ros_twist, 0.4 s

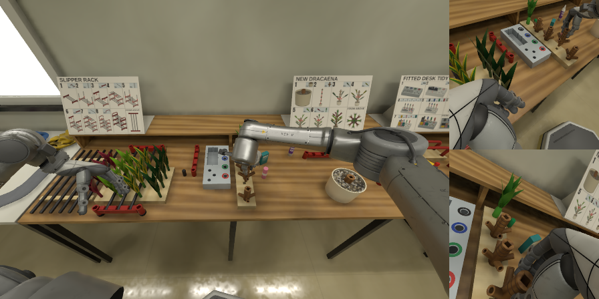R 630 29 136, 0 0 -100, 96 -28 0, 20, tips 15 31 134, 26 68 136, 6 66 135, -11 44 63. L 319 429 253, -49 -50 -72, -87 18 46, 104, tips 9 10 133, 25 -112 135, 7 -113 135, -11 -113 131. Base. Camera 135 22 714, 71 16 -69, 22 -98 0

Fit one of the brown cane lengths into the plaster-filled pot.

right_twist: {linear: {x: 0.036, y: -0.120, z: 0.134}, angular: {x: 0.02, y: 0.03, z: 0.02}}
right_gripper: {position: 0.005}
right_thumb: {thumb_x: 0.000, thumb_y: 0.006, thumb_z: -0.003}
right_index: {index_x: 0.000, index_y: -0.003, index_z: -0.002}
right_middle: {middle_x: -0.002, middle_y: -0.003, middle_z: 0.000}
right_ring: {ring_x: 0.000, ring_y: 0.002, ring_z: -0.002}
left_twist: {linear: {x: 0.000, y: 0.000, z: 0.000}, angular: {x: 0.00, y: 0.00, z: 0.00}}
left_gripper: {position: 0.104}
left_thumb: {thumb_x: 0.000, thumb_y: 0.000, thumb_z: 0.000}
left_index: {index_x: 0.000, index_y: 0.000, index_z: 0.000}
left_middle: {middle_x: 0.000, middle_y: 0.000, middle_z: 0.000}
left_ring: {ring_x: 0.000, ring_y: 0.000, ring_z: 0.000}
cmd_vel: {linear: {x: 0.000, y: 0.000}, angular: {z: 0.000}}
